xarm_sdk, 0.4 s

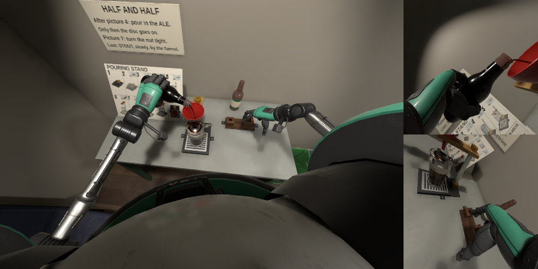R 351 -348 153, -1 1 -100, 87 50 -1, 96, tips 15 -11 123, 23 102 125, 7 104 125, -10 41 66, -22 39 59. L 505 31 319, 78 -32 -54, -36 48 -80, 48, tips 17 -16 124, 21 -79 126, 4 -80 125, -13 -81 121, -27 -89 109. Base. Head -14 60. Camera 68 -16 704, 47 -12 -87, -24 -97 0
right.set_servo_cartesian([351.1, -348.2, 152.8, -179.6, -0.6, 120.0])
right.set_gripper_position(850)
right.move_thumb(15.3, -10.7, 123.1)
right.move_index(23.5, 102.4, 125.4)
right.move_middle(6.5, 104.4, 124.9)
right.move_ring(-9.8, 40.6, 66.0)
right.move_little(-21.6, 39.5, 59.2)
left.set_servo_cartesian([505.0, 30.7, 318.7, -124.2, 14.9, -122.4])
left.set_gripper_position(427)
left.move_thumb(17.3, -15.8, 123.9)
left.move_index(20.7, -78.6, 125.6)
left.move_middle(4.0, -79.6, 125.5)
left.move_ring(-12.9, -81.4, 121.5)
left.move_little(-27.4, -88.6, 109.4)
base.move(0.0, 0.0, 0.0)
head.move(-13.8, 60.4)

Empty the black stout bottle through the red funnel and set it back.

right.set_servo_cartesian([351.1, -348.1, 153.2, -179.6, -0.6, 120.0])
right.move_thumb(15.7, -11.0, 123.5)
right.move_index(23.9, 104.5, 124.6)
right.move_middle(6.5, 104.5, 124.9)
right.move_ring(-9.8, 40.6, 66.1)
right.move_little(-21.3, 39.4, 58.9)
left.set_servo_cartesian([505.1, 30.7, 319.5, -123.9, 15.5, -122.4])
left.set_gripper_position(295)
left.move_thumb(18.4, -52.4, 113.0)
left.move_index(20.2, -55.8, 120.7)
left.move_middle(3.9, -66.9, 122.3)
left.move_ring(-12.6, -76.7, 120.8)
left.move_little(-27.4, -88.0, 109.9)
head.move(-13.7, 60.2)
